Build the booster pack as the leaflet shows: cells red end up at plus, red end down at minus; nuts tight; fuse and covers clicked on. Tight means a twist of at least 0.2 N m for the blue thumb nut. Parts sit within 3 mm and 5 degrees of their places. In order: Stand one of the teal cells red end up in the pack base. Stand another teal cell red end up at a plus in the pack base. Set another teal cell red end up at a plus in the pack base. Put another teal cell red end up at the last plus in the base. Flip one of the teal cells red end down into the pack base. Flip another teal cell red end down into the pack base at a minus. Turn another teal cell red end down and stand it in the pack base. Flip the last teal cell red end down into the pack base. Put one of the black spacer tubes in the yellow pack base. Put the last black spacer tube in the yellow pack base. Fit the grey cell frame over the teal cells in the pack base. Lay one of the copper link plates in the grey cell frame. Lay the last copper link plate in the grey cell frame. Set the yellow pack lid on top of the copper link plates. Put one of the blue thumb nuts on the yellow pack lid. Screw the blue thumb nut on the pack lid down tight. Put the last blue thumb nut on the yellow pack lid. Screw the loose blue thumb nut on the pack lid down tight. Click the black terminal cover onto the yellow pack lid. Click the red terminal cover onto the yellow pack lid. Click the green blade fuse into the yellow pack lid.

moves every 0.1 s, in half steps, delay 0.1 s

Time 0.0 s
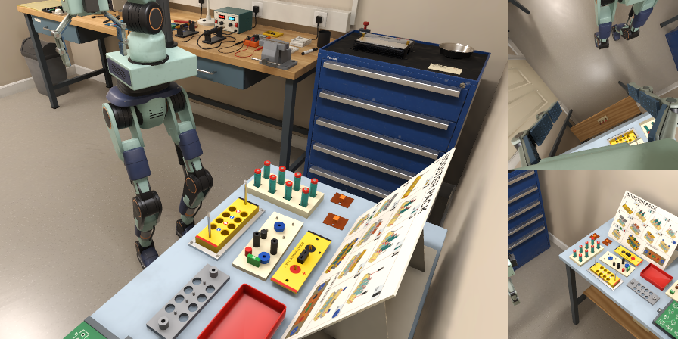C535 R394586498499600500577501564138e400491582

hold
B501499500
B505495500
B511490500
B516485500
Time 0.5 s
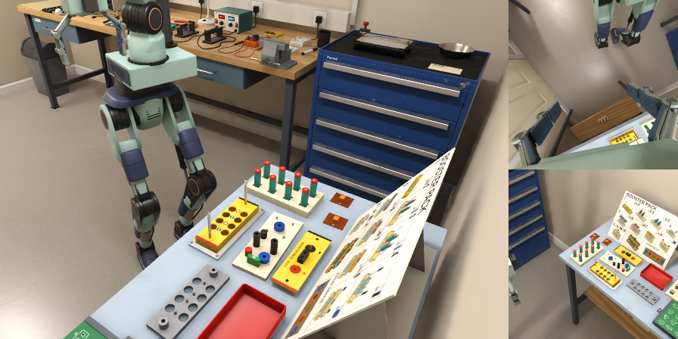C535 R394586495499600500577501564138e400491579

B521481500
B526477500
B530473500
B532470499
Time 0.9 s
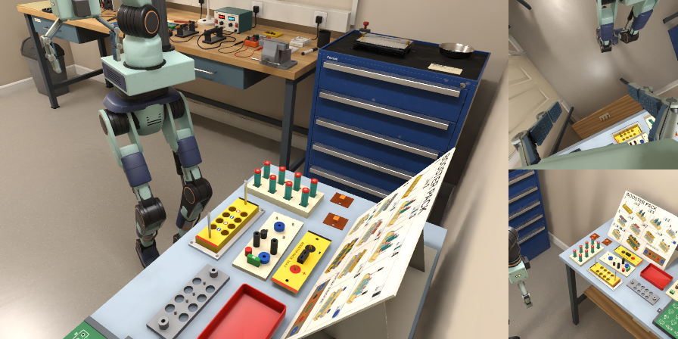C535 R393586480499600500577501564138e399491565

B536467499
B538465500
B540464500
B541463500
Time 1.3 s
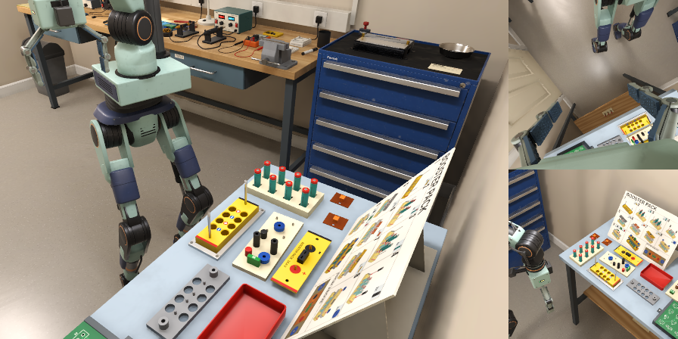C535 R392586458499600500577501564138e398491543

B541463500
B540463500
B538465499
B536467499
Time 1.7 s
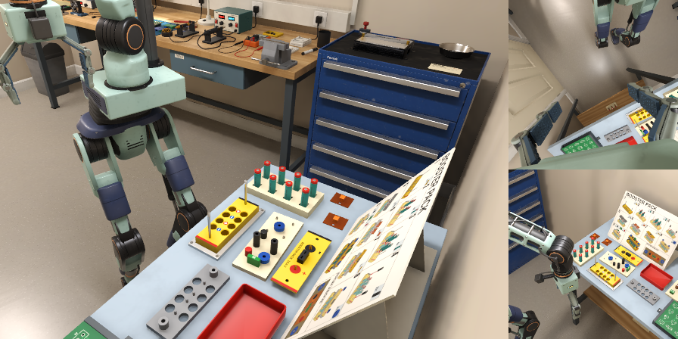C535 R391586434499600500577501564138e397491519

B533470500
B531472500
B527475500
B523479500
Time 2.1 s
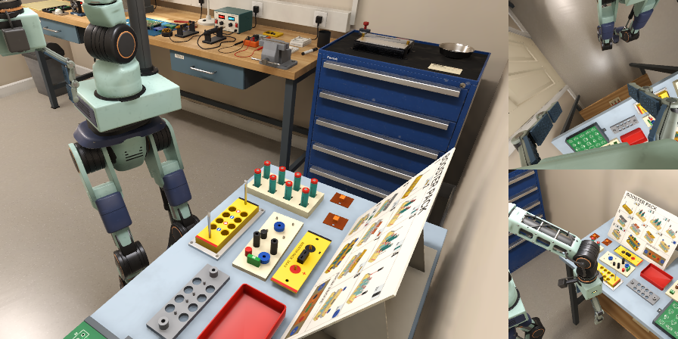C535 R390586416499600500577501564138e396491500

B518484500
B513488500
B507493500
hold
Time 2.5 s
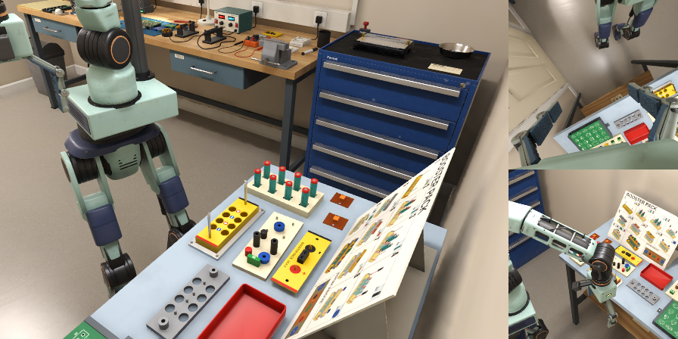C535 R390586408499600500577500564138e396491492

hold
hold
hold
hold
R515504505500500500460
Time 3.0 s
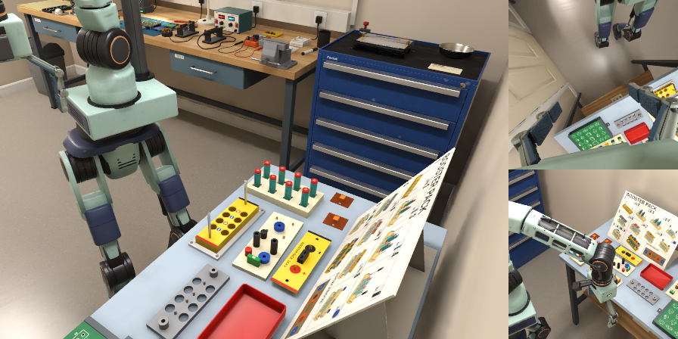C535 R390586408499600500577501564138e396491492

R533512509500500500460
R560520516500500500460
R579528522500500500460
R592530527500500500460
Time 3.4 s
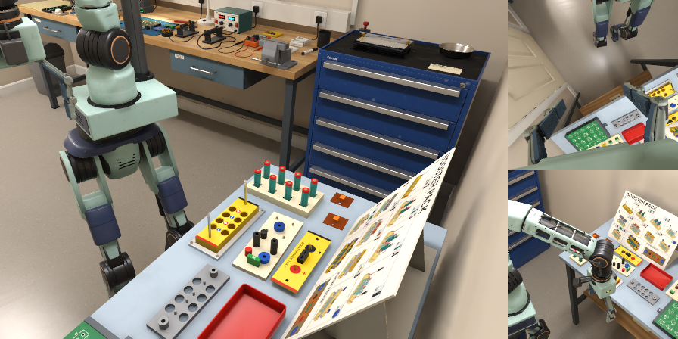C535 R399589410499600500577501563109e398491494

R598532528500500500460
R596534528500500500460
R598534528500500498460
R598534528500500498471
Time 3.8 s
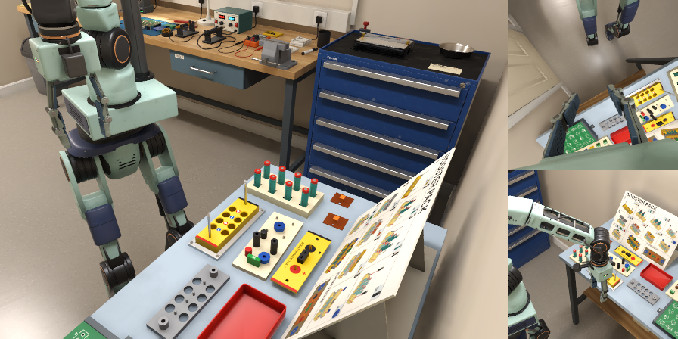C535 R423597417499600500577501563044e400491493

R598534528
R598534528
R596534528
R597534526500498498500
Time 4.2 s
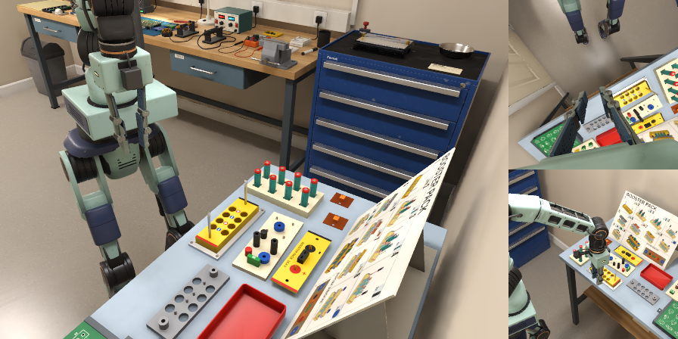C535 R442604422499600500577501563030e403492486

R596534528
R600534529
R598534528e530522443
R599536526
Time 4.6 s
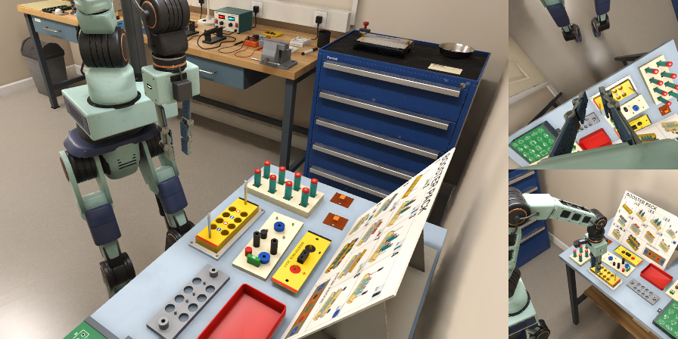C535 R464612428499600500577501564030e409496475

R595536526
R596536528
R596536528
R597538526
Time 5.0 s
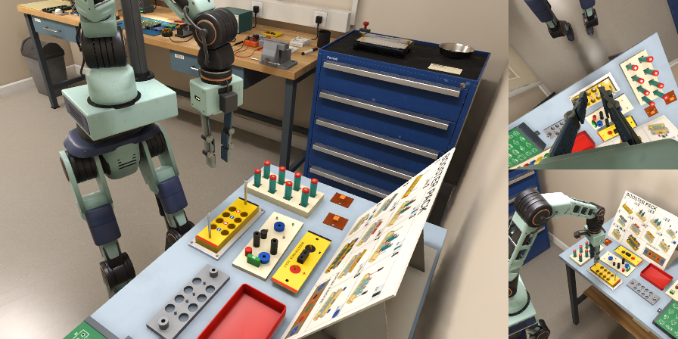C535 R488621434499600500577501564030e421503464

R599538526
R597540526
R594540528
R589540526
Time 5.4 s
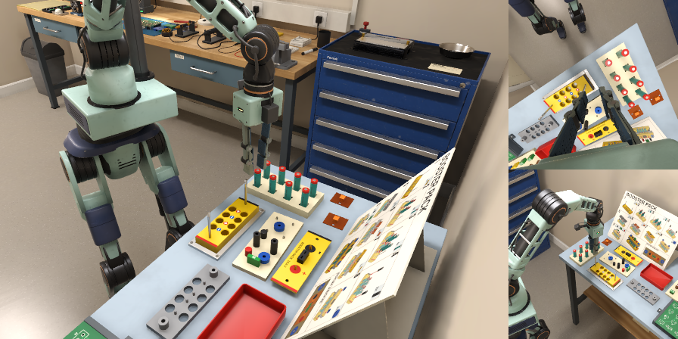C535 R507629439499600500577501564030e438513459

R579540522
R556534514
R533524507
R516512503
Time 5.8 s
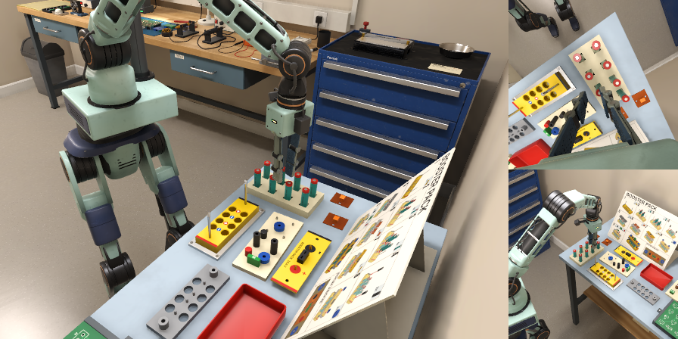C535 R522637443499600500577501564030e449522458

hold
hold
hold
hold
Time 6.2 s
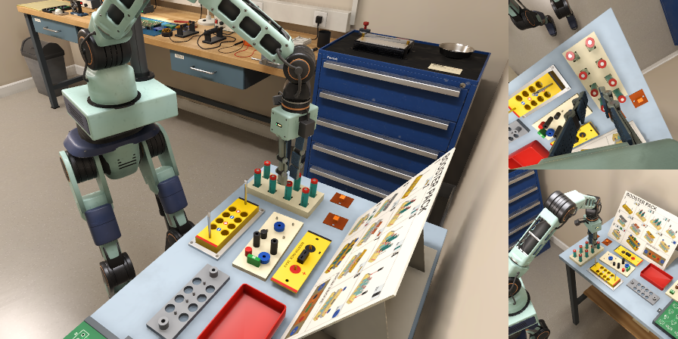C535 R523638443500600499577501564030e449522458

R502508500500498498500
R504516499e502510490
R502526498e506516489
R502530500e508516491
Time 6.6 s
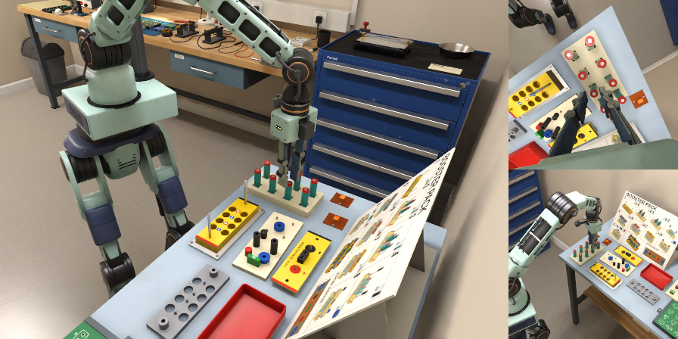C535 R523641443500600500576500565030e450524457

R500528500
R500520500
R500510500
hold
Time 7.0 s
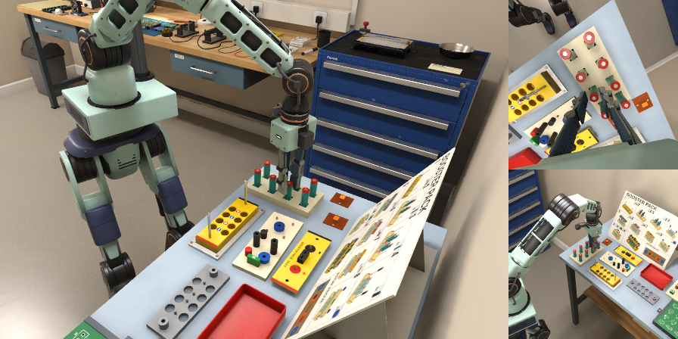C535 R523645443500600500576500565030e451526456

hold
R500500500500500500479
hold
hold
hold
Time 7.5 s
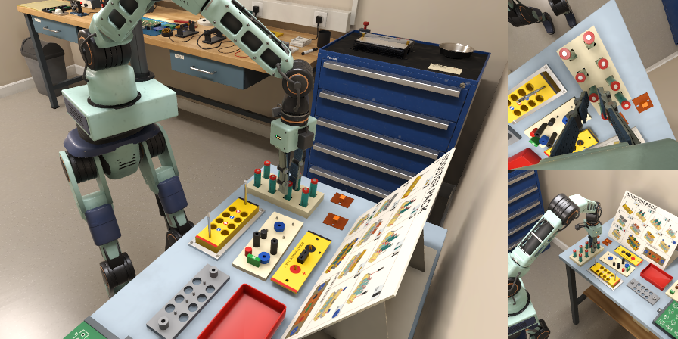C535 R523645443500600500576500565018e451526456

hold
hold
hold
hold
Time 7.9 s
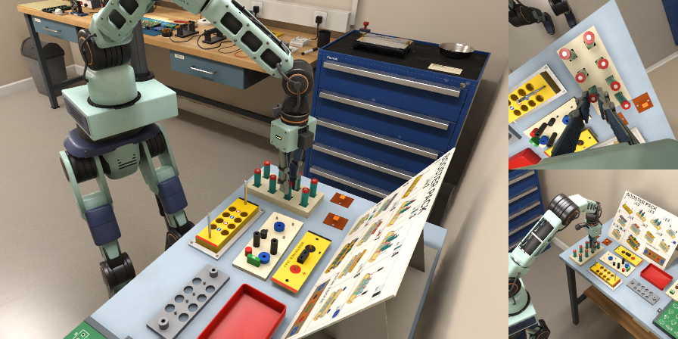C535 R523645443500600500576500565017e451526456

R500486500
R498472500
R493468496
R484472491
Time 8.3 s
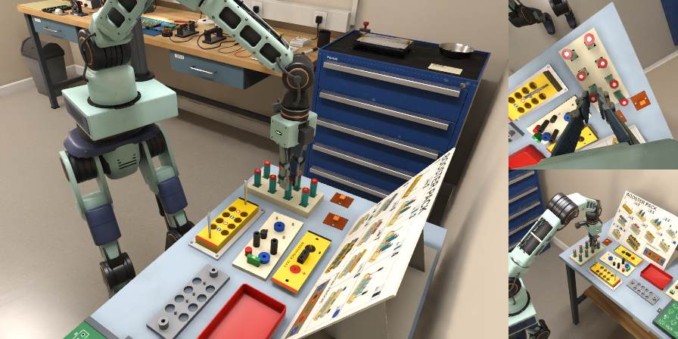C535 R523641443501600499576500565017e449524457

R464474474
R443476460500498500500
R425480448
R418486444500498502500
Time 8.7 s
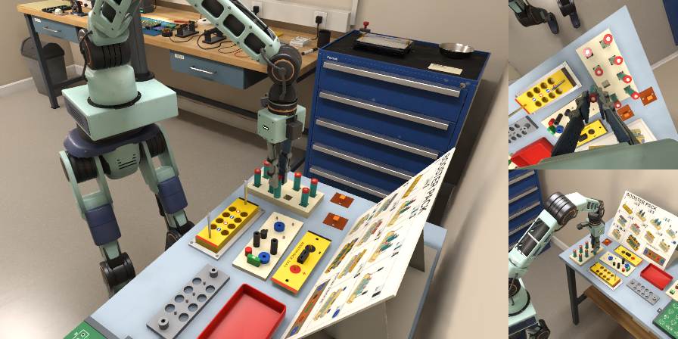C535 R511636435501600499576500565017e440517455

R418496442500496502500
R427506450e453490480
R452514468
R473520480
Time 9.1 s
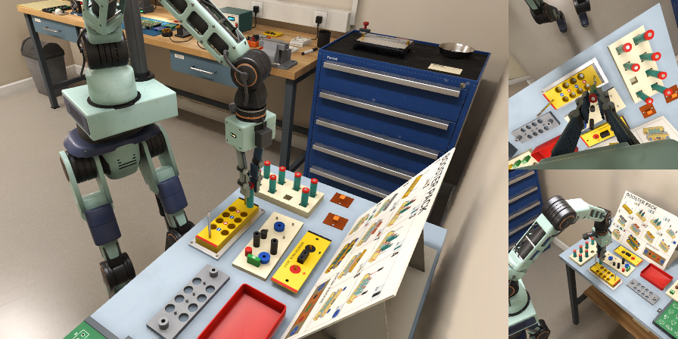C535 R496636425501600499575500567017e430515452

R491514492
hold
hold
hold
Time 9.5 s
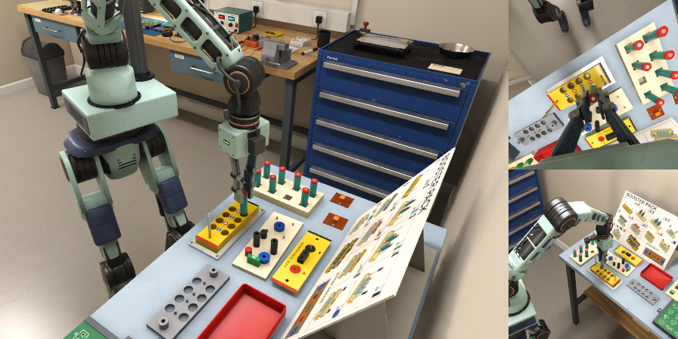C535 R495638424500600499574500567017e430515451

hold
R500502500
R502506502
R502510502
R500510500
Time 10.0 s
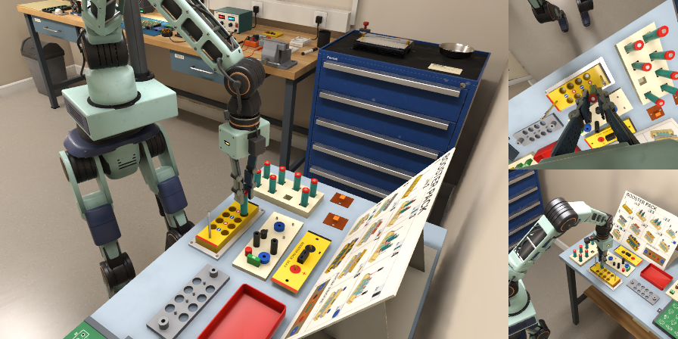C535 R495639424500600499574500567017e430516451

R500512500
R500512500
R500512500
R500512500
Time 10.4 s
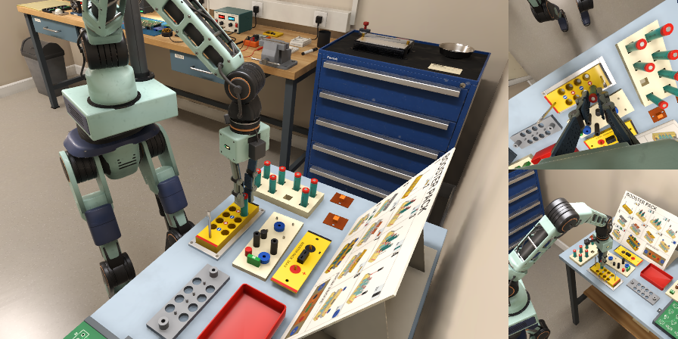C535 R495642424500600499574501567017e431517450

R500512500
R500510500
R500508500
hold
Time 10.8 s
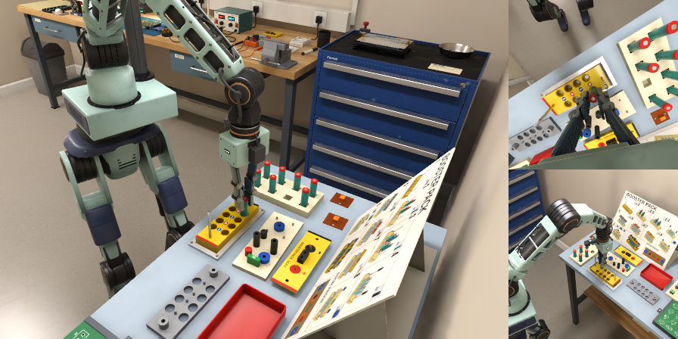C535 R495644424500600499574500567017e432518449

hold
R500500500500500502510
R500500500500500502506
hold
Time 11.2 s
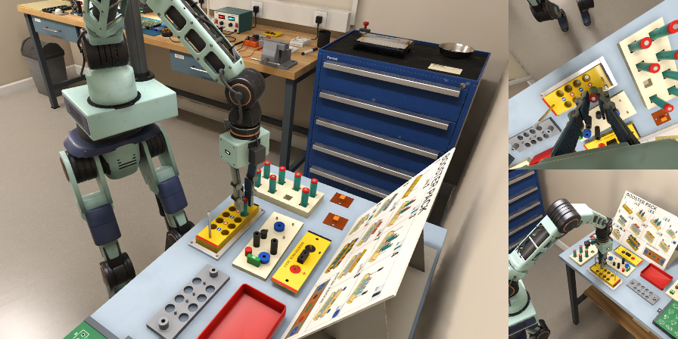C535 R495644424499600499574501567023e433518450

hold
hold
R500492500
R500478500
R502470500
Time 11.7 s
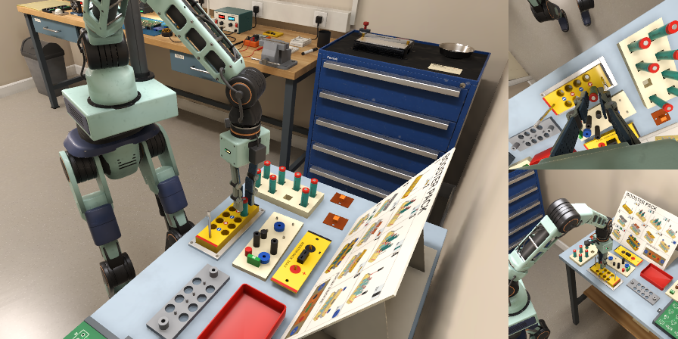C535 R495642424499600499574501567023e432517450

R507470504500500500507
R525474509
R548478516
R569482522
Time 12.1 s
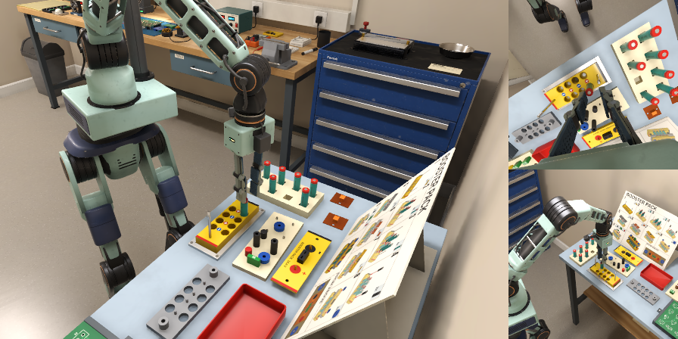C535 R501636426500600499574501567030e434516452

R582484527500502500500
R590488531
R592494531500502500500e558538506
R588502528e558542506
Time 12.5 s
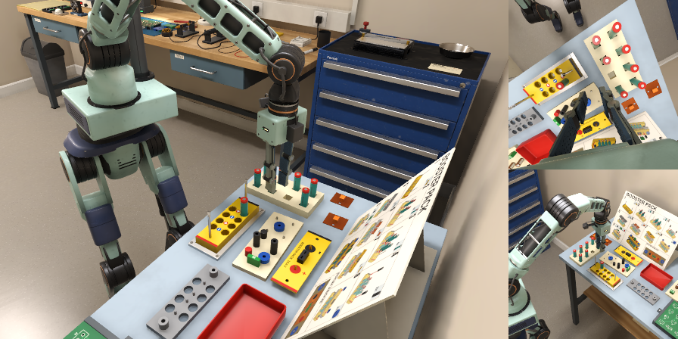C535 R520634432499600499575501566030e446523454

R580508527500502500500e555542509
R559514520e541536508
R534518511
R514514503498500498500
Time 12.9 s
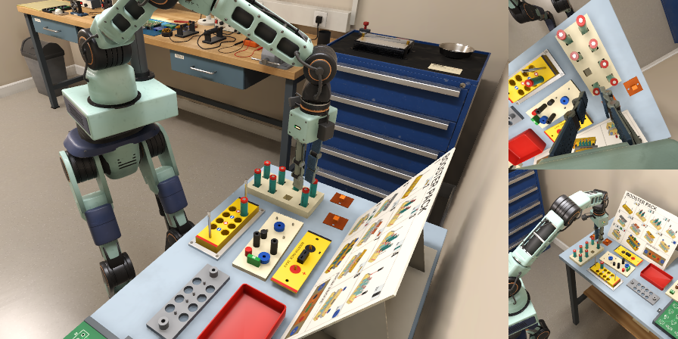C535 R533636436498600499576502565030e456531455

R504506501
hold
hold
R500508500500502498500
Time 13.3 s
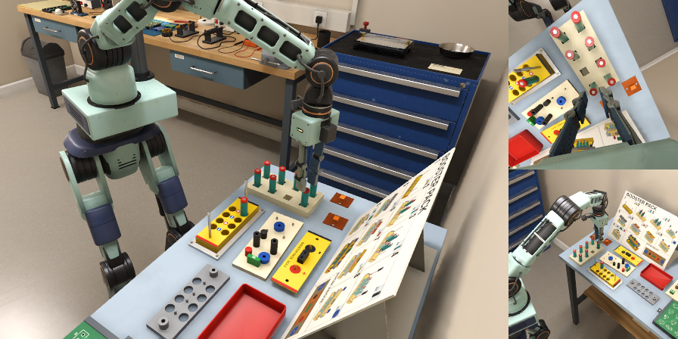C535 R534637436499600499576502565030e456531456

R500518502
R500528502
R500532500
R500528500
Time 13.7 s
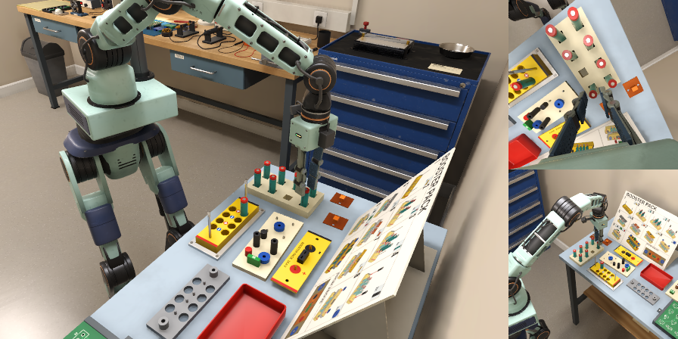C535 R534643436500600499577501564030e457533455

R500522500
hold
R500504500
hold
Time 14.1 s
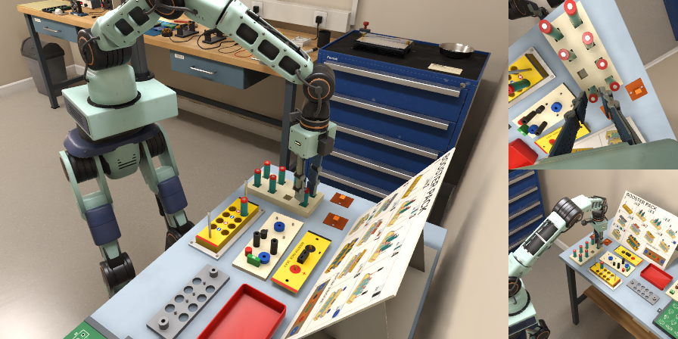C535 R534645436500600499577501564030e458534455

R500500500500500498479
hold
hold
R500500500
hold
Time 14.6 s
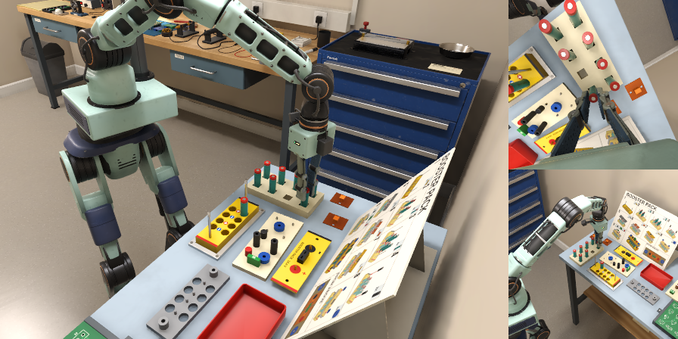C535 R534645436501600499577500564017e457534454

hold
hold
hold
R500484500
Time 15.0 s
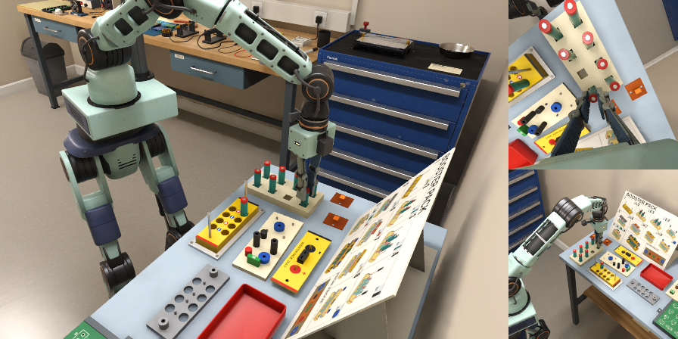C535 R534645436501600499577500564017e457534454

R498470500
R491464496
R480464490
R458460477502500502500
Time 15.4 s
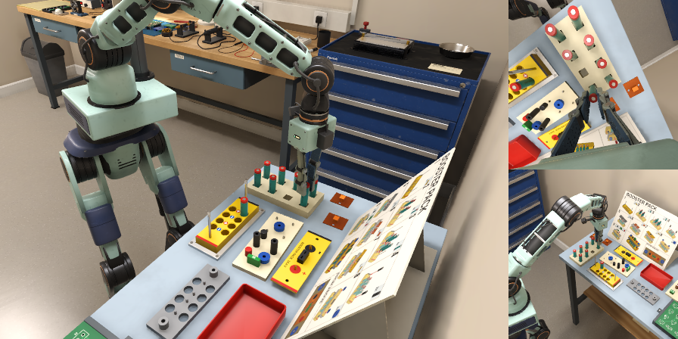C535 R532640436501600499577500564017e454530455

R438452465
R421452457500498500500
R412456453e427452489
R408464452500498502500e427460489
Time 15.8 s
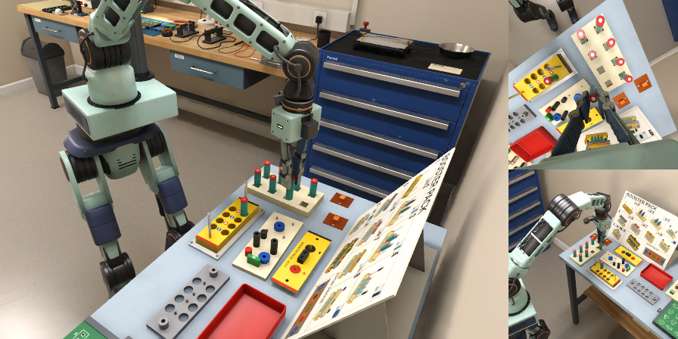C535 R518630428501600499576500565017e440519454

R406474450502498502500
R406490450502498502500
R410510453500498502500
R430538463500498502500
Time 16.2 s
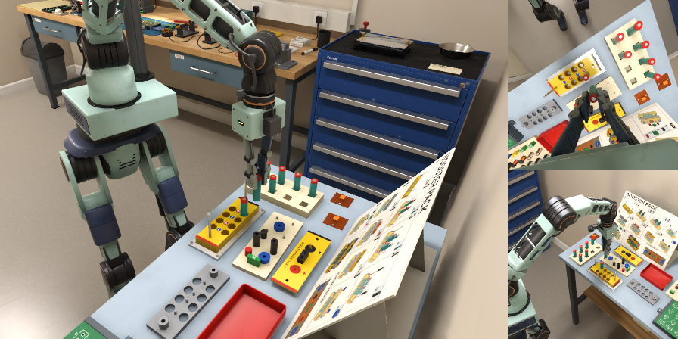C535 R497626418500600499575500566017e427513452

R450558473
R473558484
R491540494
R498520500
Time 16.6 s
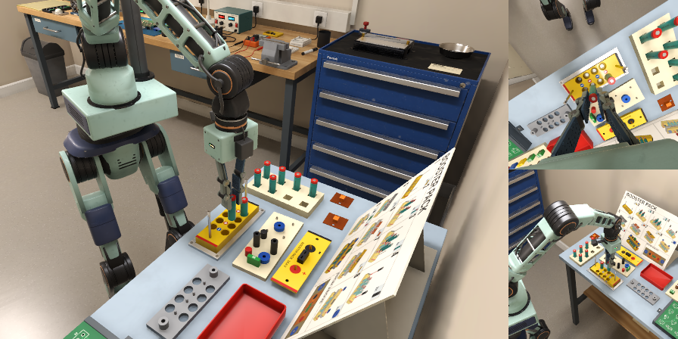C535 R488637413500600500575501567017e426516448

hold
hold
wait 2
R500502500
R502506500
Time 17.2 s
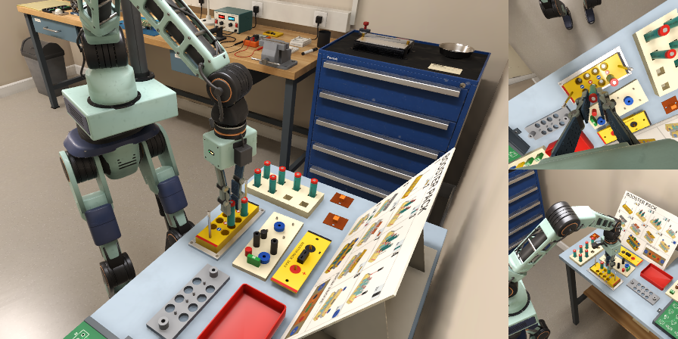C535 R488638413500600499575501567017e426516448

R502510500
R500512500
R500512500
R500512500
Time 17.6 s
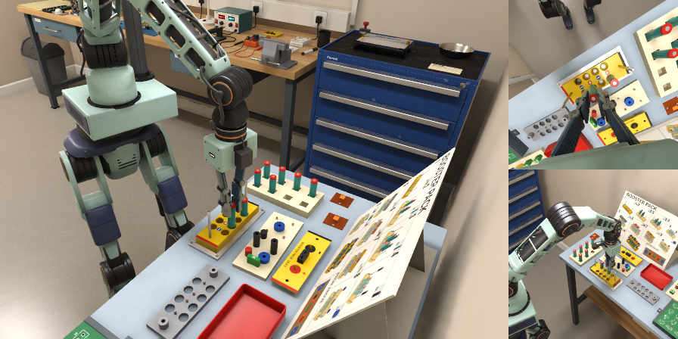C535 R488640413500600499575501567017e427517447

R500512500
R500510500
R500510500
R498512500
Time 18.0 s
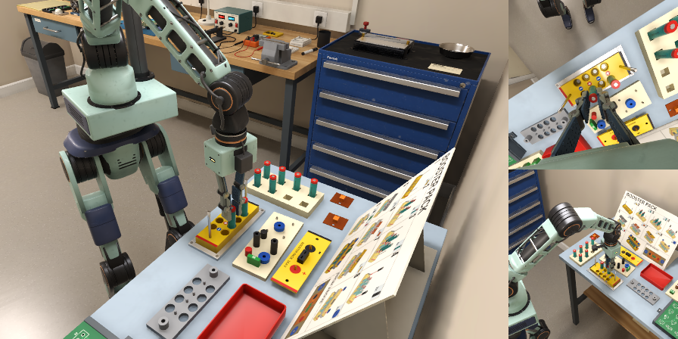C535 R488643413500600499575501567017e428518446

R498510500
R500506500
hold
hold
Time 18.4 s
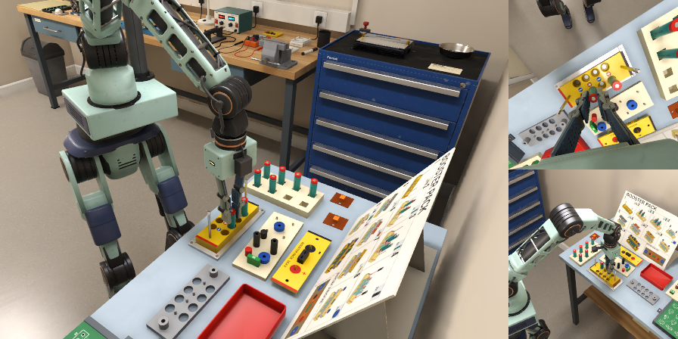C535 R488644413500600499575501567017e428519446

R500502500500500500510
R500502500500500500506
hold
hold
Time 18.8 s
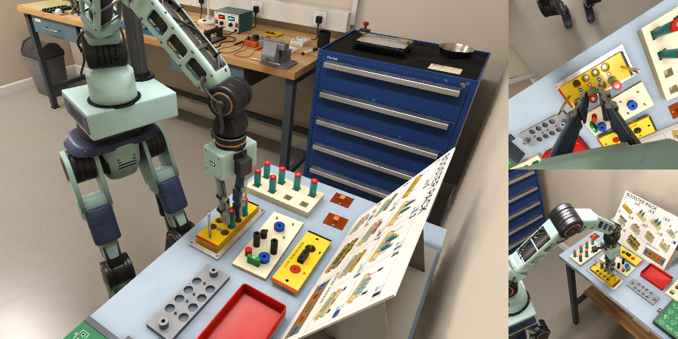C535 R488645413500600499575501567023e428519446

R500496500
R500482500
R502472500
R505470505
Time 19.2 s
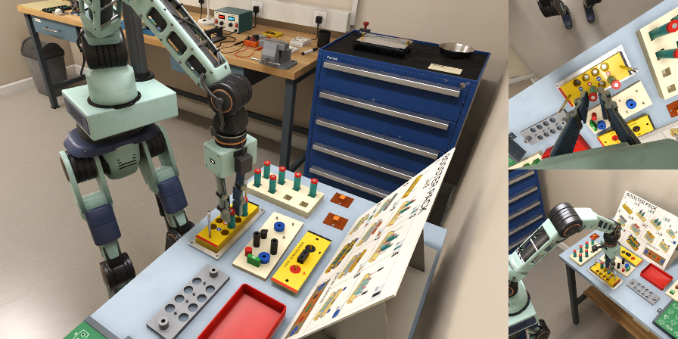C535 R488641413500600499574501567023e427518447

R514472513500500500507
R532476531e510494512
R553482552e523498515
R567486563500502500500
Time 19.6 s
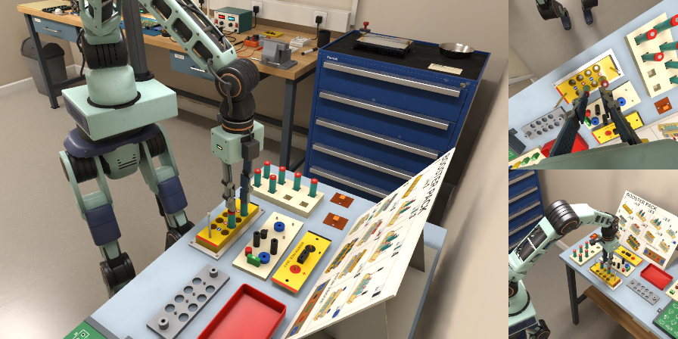C535 R495636419500600499574501567030e429516450

R575488573
R576490575
R576492575
R575496575500502500500
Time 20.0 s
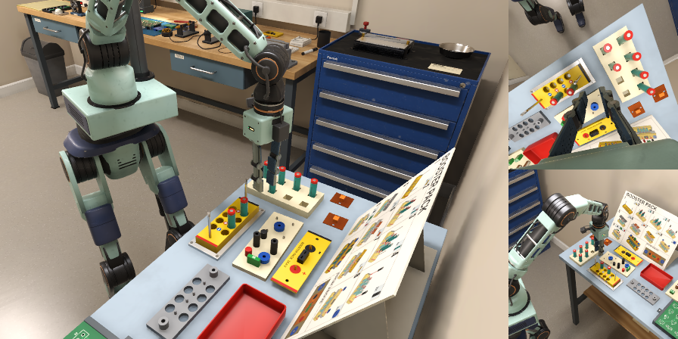C535 R511634435500600499575501566030e440517456

R577500573
R572506568500502498500e547524518
R563512562
R544516544
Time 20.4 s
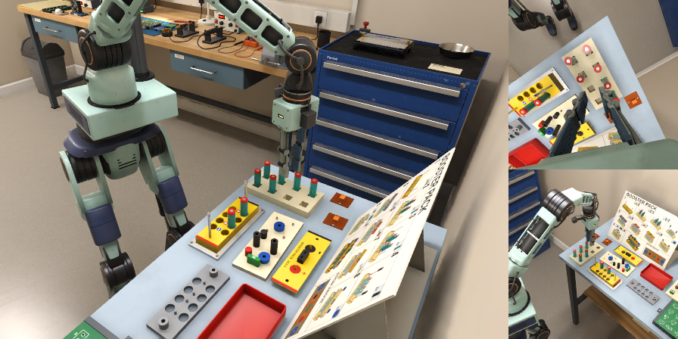C535 R527635450500600499576501565030e451522461

R526518524
R509512508
R502504500
hold
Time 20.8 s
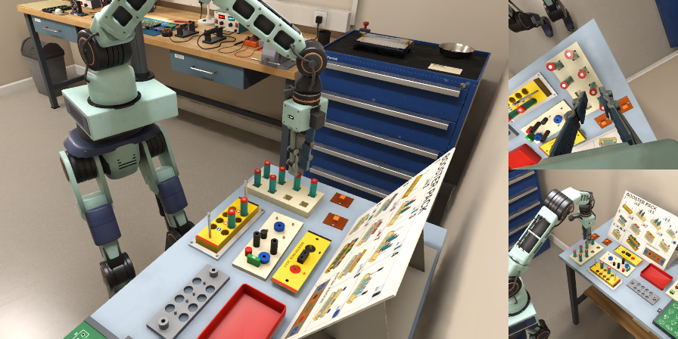C535 R530638453500600499576501565030e454524462

hold
R500514500
R500530502502502500500
R500538502
